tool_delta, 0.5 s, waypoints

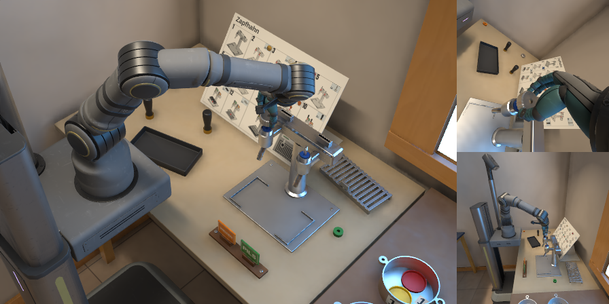R 101 911 961, 0 100 0, -31 0 95, 35, tips 13 13 105, 20 59 105, 6 61 105. Base. Camera 1198, 1 73 68, 100 -1 0

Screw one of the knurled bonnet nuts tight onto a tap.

R502500506500500500485t500507499i499497499m500496499 B500500500
